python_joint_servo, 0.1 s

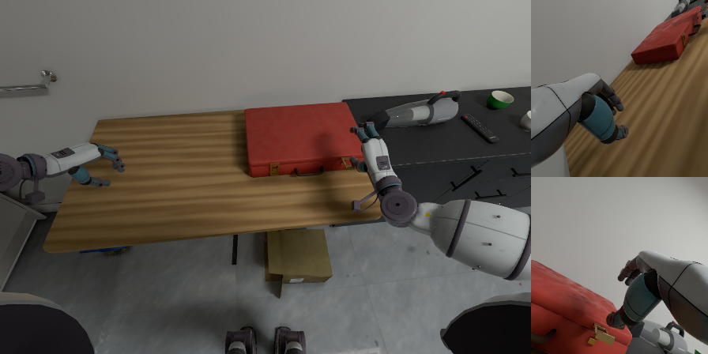R joints 30 69 -64 119 -63 -52 122, 610 -295 170, 82 10 -56, 56 6 83, 81, tips 21 7 153, 30 108 155, 6 109 155. L joints -53 83 36 114 93 -20 -22, 506 480 153, 17 -10 -98, -86 47 -20, 35, tips 21 -30 153, 30 -85 155, 6 -86 154. Torso joints 559. Base. Head 0 56. Camera 112 0 727, 56 0 -83, 0 -100 0
right.servo_j([0.528, 1.198, -1.112, 2.073, -1.108, -0.899, 2.128])
right.gripper.move(0.081)
right.move_thumb(0.021, 0.007, 0.153)
right.move_index(0.030, 0.108, 0.155)
right.move_middle(0.006, 0.109, 0.155)
left.servo_j([-0.929, 1.443, 0.623, 1.986, 1.626, -0.346, -0.380])
left.gripper.move(0.035)
left.move_thumb(0.021, -0.030, 0.153)
left.move_index(0.030, -0.085, 0.155)
left.move_middle(0.006, -0.086, 0.154)
torso.move(0.559)
base.move(0.000, 0.000, 0.000)
head.move(0.001, 0.980)

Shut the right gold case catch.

right.servo_j([0.523, 1.191, -1.113, 2.063, -1.118, -0.900, 2.134])
left.move_index(0.031, -0.085, 0.155)
